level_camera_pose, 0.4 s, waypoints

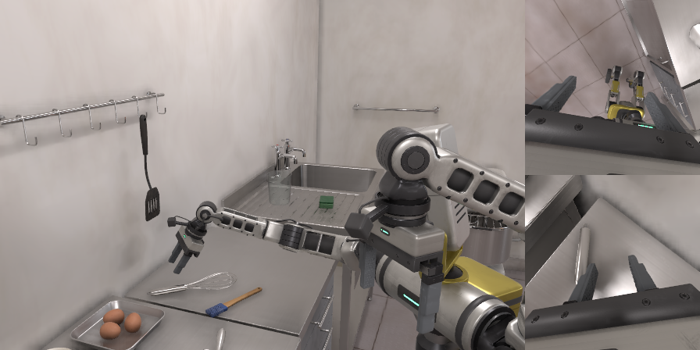R -295 677 1305, -53 85 -7, -44 -20 88, 50. L 179 339 542, 0 100 0, -41 0 91, 110. Camera 719, 0 28 96, 100 1 0
R426669576447585493456480588050 L545585386500600500459500591110

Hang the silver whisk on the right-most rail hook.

R427672568443581490470490595047
